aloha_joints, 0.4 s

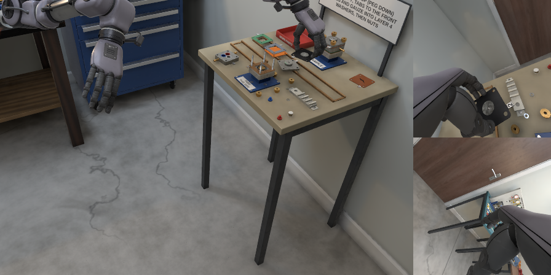R joints -17 26 135 159 94 -157, 339 -368 200, -13 -48 -87, 90 -42 9, 96, tips 15 -12 123, 26 105 124, 5 106 125, -16 106 122, -40 102 103. L joints 1 11 103 7 -66 7, 496 335 139, 2 0 -100, -100 -7 -2, 52, tips 14 -14 124, 23 -79 125, 5 -82 125, -12 -43 55, -28 -40 51. Torso joints 644. Base. Camera 1108 -761 797, -52 53 -66, 70 72 3
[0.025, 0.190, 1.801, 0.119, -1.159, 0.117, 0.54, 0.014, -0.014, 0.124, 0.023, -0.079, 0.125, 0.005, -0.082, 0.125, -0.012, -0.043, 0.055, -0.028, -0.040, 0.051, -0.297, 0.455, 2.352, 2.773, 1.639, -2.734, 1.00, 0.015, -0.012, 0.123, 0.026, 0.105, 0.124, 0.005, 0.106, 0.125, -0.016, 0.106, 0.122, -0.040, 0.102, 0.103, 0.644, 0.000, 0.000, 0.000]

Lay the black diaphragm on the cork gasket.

[-0.197, 0.115, 2.053, 0.194, -1.193, -0.121, 0.39, 0.016, -0.034, 0.121, 0.022, -0.071, 0.124, 0.005, -0.072, 0.123, -0.012, -0.043, 0.055, -0.027, -0.039, 0.052, -0.298, 0.457, 2.353, 2.774, 1.638, -2.732, 1.00, 0.015, -0.012, 0.123, 0.026, 0.105, 0.124, 0.005, 0.106, 0.125, -0.016, 0.106, 0.122, -0.040, 0.102, 0.103, 0.644, 0.000, 0.000, 0.000]
